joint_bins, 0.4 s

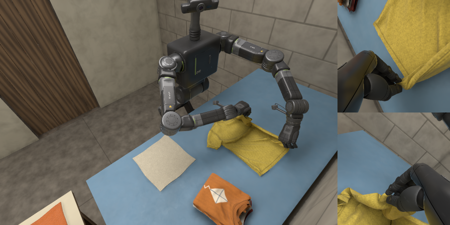R joints 66 37 -88 109 104 -29 -41, 348 51 914, -5 42 -91, -1 91 42, 0, tips 15 40 125, 23 52 126, 3 51 126, -12 47 122, -28 49 109. L joints 86 10 -105 49 100 -52 -59, 632 72 872, 29 36 -89, -6 93 36, 0, tips 16 -37 126, 22 -50 126, 4 -48 126, -12 -47 122, -28 -49 109. Torso joints 323. Base. Camera 756 -721 1712, -61 39 -69, 61 79 -9

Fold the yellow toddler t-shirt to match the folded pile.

101 137 153 112 175 99 53 1 128 128 128 128 128 128 128 128 128 128 128 128 128 128 128 126 113 121 114 121 124 131 0 128 128 128 128 128 128 128 128 128 128 128 128 128 128 128 129 128 128 128
